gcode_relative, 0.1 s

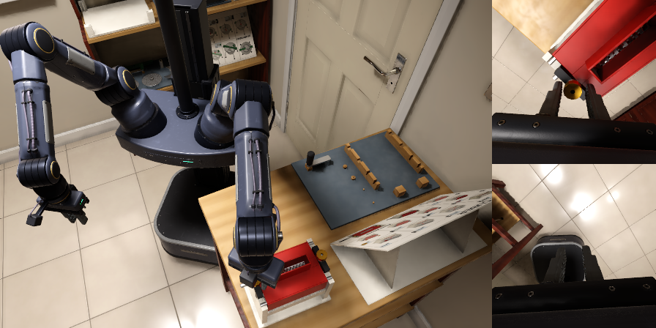R 504 -149 112, 0 0 -100, 5 -100 0, 24. L 596 387 171, 0 0 -100, 28 96 0, 34. Base. Camera 875 444 969, -60 -15 -79, -21 98 -3

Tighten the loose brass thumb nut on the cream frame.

T2 G91 G1 X0.0 Y0.0 Z0.0 A0.0 B0.0 C0.0 S0.0
